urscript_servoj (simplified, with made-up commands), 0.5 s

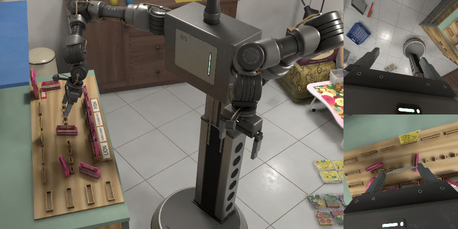R joints 91 67 -119 116 -57 -35 -17, 466 -476 230, 36 -20 -91, -49 -87 0, 86. L joints -14 138 21 115 -67 42 139, 409 433 572, 0 0 -100, 0 -100 0, 110. Torso joints 926. Base. Camera 1228 952 1439, -56 -55 -62, -71 70 2
right: servoj([1.5906, 1.1634, -2.0766, 2.0292, -1.0017, -0.6162, -0.2905])
right: rq_move(55)
left: servoj([-0.2396, 2.4113, 0.3691, 1.9987, -1.1749, 0.7248, 2.4179])
left: rq_move(0)
set_torso([0.926])
set_base([0.000, 0.000, 0.0000])

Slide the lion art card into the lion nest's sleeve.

right: servoj([1.6424, 0.8332, -2.1034, 2.2399, -1.2919, -0.6446, 0.3431])
right: rq_move(62)
left: servoj([-0.2379, 2.4107, 0.3693, 1.9998, -1.1755, 0.7257, 2.4182])
set_base([0.000, 0.000, 0.0002])
